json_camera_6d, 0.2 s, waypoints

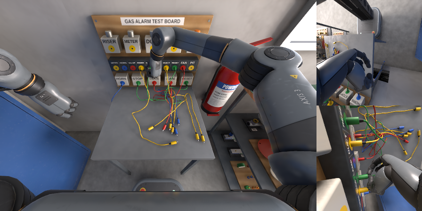R -59 -196 611, -63 -8 77, 33 87 36, 0, tips 15 42 106, 25 55 111, 6 45 63, -14 43 56. L -372 -2 431, -30 -1 95, -63 -75 -21, 6, tips 17 -30 107, 25 -63 109, 6 -44 75, -13 -40 67. Base. Head 0 50. Camera 1282, 0 -65 -76
{"right": {"position": [-0.059, -0.196, 0.611], "rotation": [0.704, -0.479, 0.524, 0.327, 0.874, 0.359], "gripper": 0.000, "thumb": [0.015, 0.042, 0.106], "index": [0.025, 0.055, 0.111], "middle": [0.006, 0.045, 0.063], "ring": [-0.014, 0.043, 0.056]}, "left": {"position": [-0.372, -0.002, 0.431], "rotation": [-0.716, 0.662, -0.223, -0.628, -0.750, -0.207], "gripper": 0.006, "thumb": [0.017, -0.030, 0.107], "index": [0.025, -0.063, 0.109], "middle": [0.006, -0.044, 0.075], "ring": [-0.013, -0.040, 0.067]}, "base": [0.000, 0.000, 0.000], "head": [-0.001, 0.869]}

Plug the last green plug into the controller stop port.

{"right": {"position": [-0.058, -0.207, 0.614], "rotation": [0.705, -0.484, 0.519, 0.324, 0.870, 0.371], "gripper": 0.000, "thumb": [0.020, 0.054, 0.099], "index": [0.023, 0.038, 0.099], "middle": [0.006, 0.045, 0.064], "ring": [-0.013, 0.042, 0.057]}, "left": {"position": [-0.372, -0.002, 0.432], "rotation": [-0.716, 0.661, -0.224, -0.628, -0.750, -0.207], "gripper": 0.007, "thumb": [0.017, -0.031, 0.107], "index": [0.025, -0.063, 0.109], "middle": [0.006, -0.044, 0.076], "ring": [-0.013, -0.040, 0.067]}, "base": [0.000, 0.000, 0.000], "head": [-0.002, 0.869]}
